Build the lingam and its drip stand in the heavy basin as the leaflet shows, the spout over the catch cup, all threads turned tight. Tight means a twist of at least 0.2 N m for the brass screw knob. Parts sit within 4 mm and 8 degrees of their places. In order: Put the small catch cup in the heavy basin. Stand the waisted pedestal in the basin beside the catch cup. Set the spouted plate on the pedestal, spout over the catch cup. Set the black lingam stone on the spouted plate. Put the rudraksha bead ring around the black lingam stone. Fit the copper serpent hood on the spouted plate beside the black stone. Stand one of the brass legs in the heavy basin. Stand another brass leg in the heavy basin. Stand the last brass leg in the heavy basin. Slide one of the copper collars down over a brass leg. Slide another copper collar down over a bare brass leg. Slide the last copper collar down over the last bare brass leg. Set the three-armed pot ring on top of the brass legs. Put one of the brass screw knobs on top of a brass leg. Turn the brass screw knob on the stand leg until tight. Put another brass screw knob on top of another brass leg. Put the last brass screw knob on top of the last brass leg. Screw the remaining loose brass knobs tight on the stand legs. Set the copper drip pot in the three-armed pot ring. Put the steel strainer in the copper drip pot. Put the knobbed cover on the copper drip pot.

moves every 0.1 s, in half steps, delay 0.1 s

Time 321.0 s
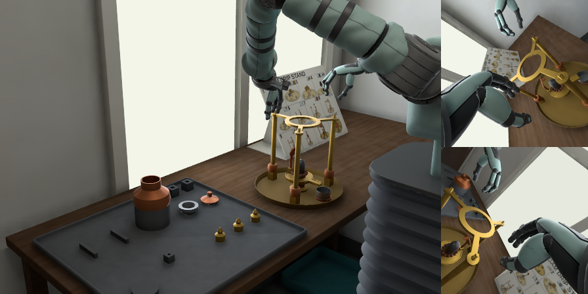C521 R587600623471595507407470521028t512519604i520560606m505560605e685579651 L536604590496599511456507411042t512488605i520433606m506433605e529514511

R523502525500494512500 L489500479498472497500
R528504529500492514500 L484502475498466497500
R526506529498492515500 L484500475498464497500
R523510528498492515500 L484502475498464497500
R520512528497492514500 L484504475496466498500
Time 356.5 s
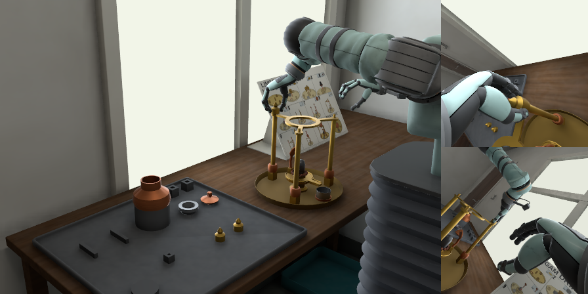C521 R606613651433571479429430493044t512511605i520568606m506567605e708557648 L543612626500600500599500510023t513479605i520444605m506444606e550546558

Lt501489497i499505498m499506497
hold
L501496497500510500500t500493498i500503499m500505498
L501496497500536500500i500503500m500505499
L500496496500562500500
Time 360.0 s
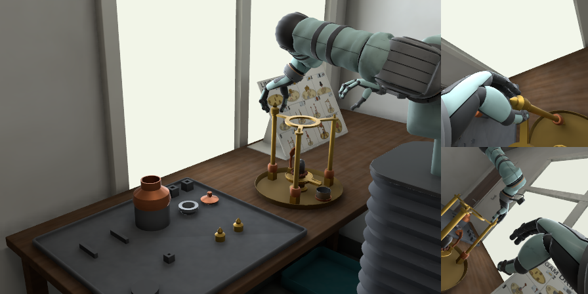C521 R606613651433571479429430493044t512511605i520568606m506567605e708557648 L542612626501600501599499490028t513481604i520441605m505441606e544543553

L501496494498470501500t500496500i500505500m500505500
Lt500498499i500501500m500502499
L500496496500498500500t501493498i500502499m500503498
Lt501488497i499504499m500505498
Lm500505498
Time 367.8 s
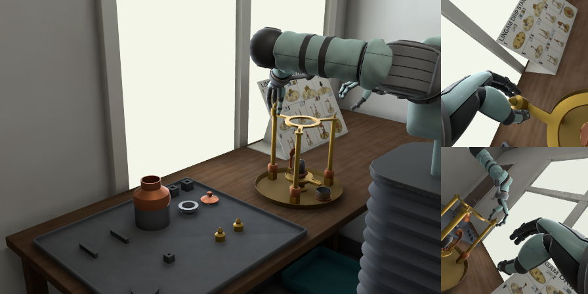C521 R606613651433571479429430493044t512511605i520568606m506567605e708557648 L543613626501600499538499408031t513482605i520439605m505439605e529548536

L499496498501400502500
L501496497499398503500
L501496497498400501500
L502496496498414501500
L502496496497432502500
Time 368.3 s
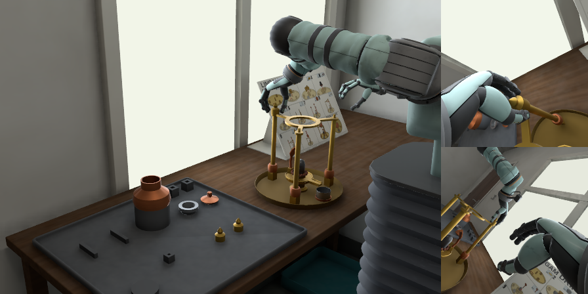C521 R606613651433571479429430493044t512511605i520568606m506567605e708557648 L542613626501600501597499478031t513482605i520439605m505439605e543545552

L501494494497460502500
L501496494
L500498496500498500500
hold
hold
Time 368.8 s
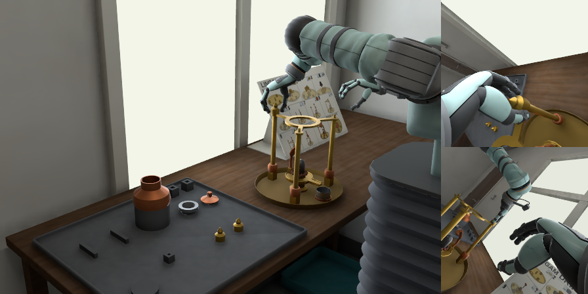C521 R606613651433571479429430493044t512511605i520568606m506567605e708557648 L543612626500600500599500511031t513482605i520439605m505439605e551545558

hold
Lt499494500i500505500m500505500
hold
Lt500494500i500505500m500505500
Lt500499499i500505500m500505500
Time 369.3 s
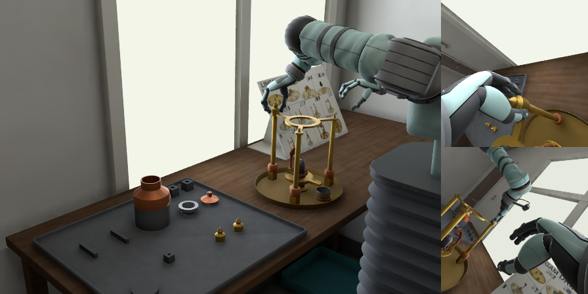C521 R606613651433571479429430493044t512511605i520568606m506567605e708557648 L543612626500600500599500510024t513479605i520442605m505442605e551545559

L500496496t500495499i499501500m500501500
Lt501487496i499504499m500504498
Lt502478493i499507497m500507496
Lt502478493i499509497m500510496
Li499510497m500511496
Lt501480493
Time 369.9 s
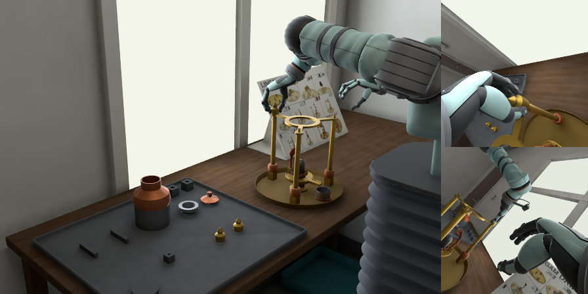C521 R606613651433571479429430493044t512511605i520568606m506567605e708557648 L543613626500600500599500510018t513475604i520445605m505444605e551545558

L500496496500508500500
L501496497500520500500
L500496496500532500500e479490482
L500496496500540500500
L500496496500546500500
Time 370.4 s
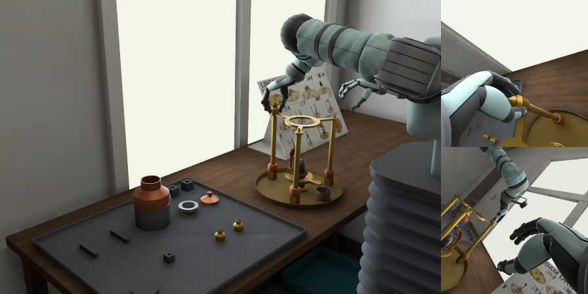C521 R606613651433571479429430493044t512511605i520568606m506567605e708557648 L543612626500600500600500492018t514475604i521446605m506444605e548544556

L500496496502552499500
L500496496502554499500
L499496498500554500500
L499496498500554500500
L501496497502552499500
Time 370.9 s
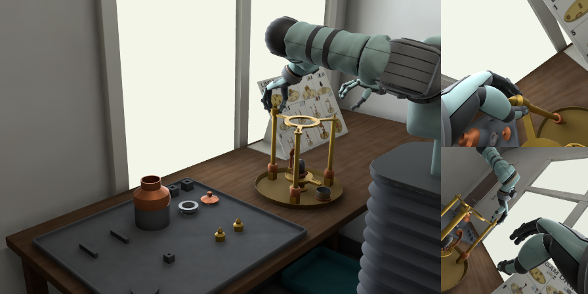C521 R606613651433571479429430493044t512511605i520568606m506567605e708557648 L543613626500600499584500446018t515476605i521445605m506445605e538545547

L501496497502548499500t497479492i498509497m499509496
L501496497500542500500
L501496497500534500500
L499496498502526499500
L499496498502516499500t494480493
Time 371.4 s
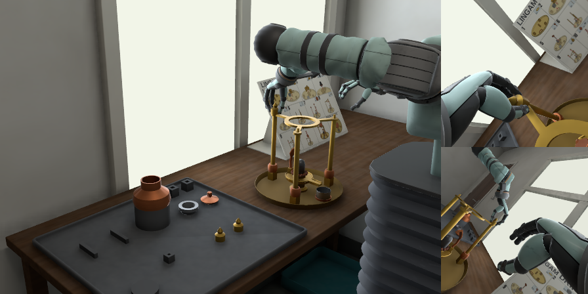C521 R606613651433571479429430493044t512511605i520568606m506567605e708557648 L543613626499600500557500418018t517475604i520445605m504446605e531548539

hold
L501496497
L501496497500502500500t492480492m501508497
hold
hold
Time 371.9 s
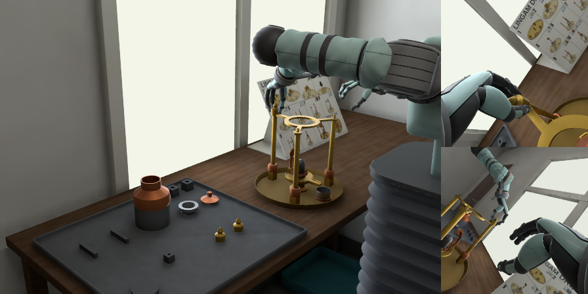C521 R606613651433571479429430493044t512511605i520568606m506567605e708557648 L543613626500600500553500415018t517475604i520445605m505446605e530548538

L501496497500516500500t491480492
L501496497500530500500
L501496497500532500500
L501496497500526500500t490480492
L501496497502514499500
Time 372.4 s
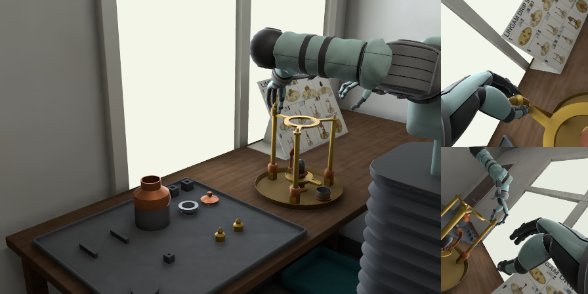C521 R605613651433571479429430493044t512511605i520568606m506567605e708557648 L543613626499600500537500407018t517476604i520445605m505446605e528549536

hold
hold
Lt496485495i500507498m500506497
Lt497495498i500502499m500502499
Lt500501500i500499500m500499500
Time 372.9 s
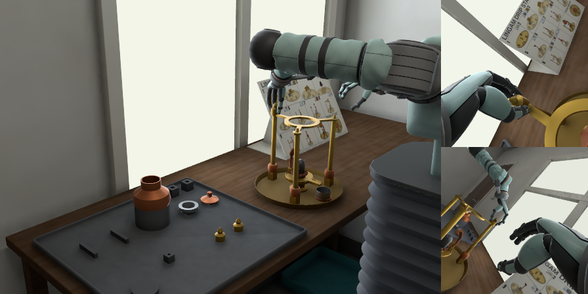C521 R606613651433571479429430493044t512511605i520568606m506567605e708557648 L543613626500600500534500406018t517476604i520445605m505446605e528550535

Lt499501500i500498500m500498500
L501496497500502500500t499502500i500498500m500498500
Lt499502500i500497500m500497500
Lt498505500i500495500m500495500
Lt496505500i500497500
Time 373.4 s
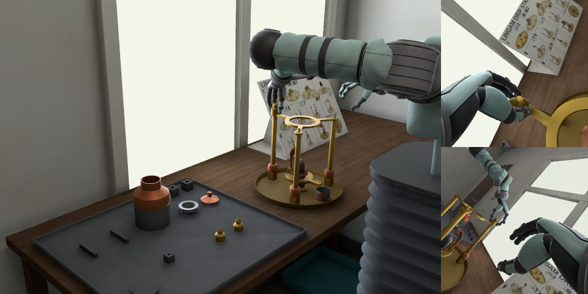C521 R606613651433571479429430493044t512511605i520568606m506567605e708557648 L543612626500600500533500405025t517480604i520441605m505442605e528550535

Lt496503500m501497500
Li500499500
hold
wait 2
L500482496
L500466496
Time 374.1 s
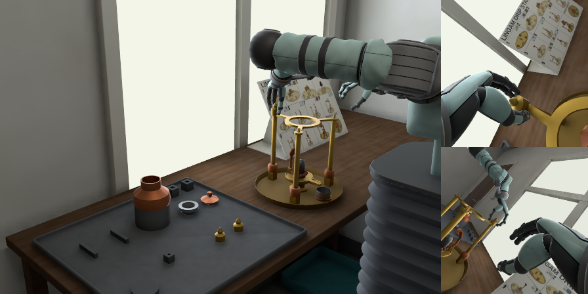C521 R606613651433571479429430493044t512511605i520568606m506567605e708557648 L543612626500600500533500405033t513483604i520438605m506438605e528550535

L500448496
L497438492t499503500i500497500m500497500
L489450471500498500500t499505500i500495500m500495500
L477468448499494498500e482468457
L464490426499492498500e475476438
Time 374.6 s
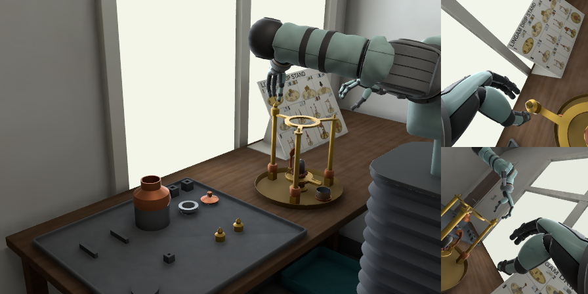C521 R606613651433571479429430493044t512511605i520568606m506567605e708557648 L542600624500600501533501406037t513486605i520436605m506436605e526543531

L457504411500490500500t500501500e470494424
L454510406498488501500
L454512406497488499500
L454514406499488498500
L455512408500488500500
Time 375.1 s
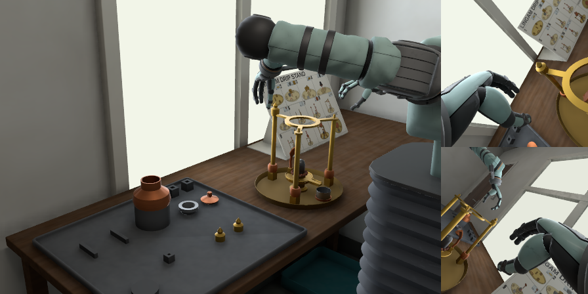C521 R605613651433571479429430493044t512511605i520568606m506567605e708557648 L530601601500600500542500409042t512488604i520433605m506433605e519540510

L456512405498490501500
L456512405497490499500
L454512406499488498500
L455516408499488498500
L461528409498488501500
